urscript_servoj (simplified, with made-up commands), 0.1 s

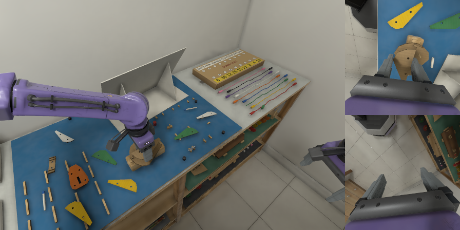R joints 147 103 44 128 39 132 -122, 360 -401 146, 0 0 -100, 97 22 -1, 94. L joints 127 34 49 115 -46 -74 35, 439 125 109, 0 -1 -100, 76 65 -1, 49. Torso joints 725. Base. Camera 130 5 622, 69 4 -72, 6 -100 0
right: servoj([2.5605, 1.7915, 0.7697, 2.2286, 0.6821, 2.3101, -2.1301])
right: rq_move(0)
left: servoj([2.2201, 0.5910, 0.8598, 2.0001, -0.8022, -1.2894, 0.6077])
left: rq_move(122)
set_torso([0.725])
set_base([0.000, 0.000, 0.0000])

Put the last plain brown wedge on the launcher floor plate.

left: servoj([2.2145, 0.5883, 0.8580, 1.9987, -0.8085, -1.2839, 0.6077])
left: rq_move(146)
set_base([0.000, 0.000, -0.0003])
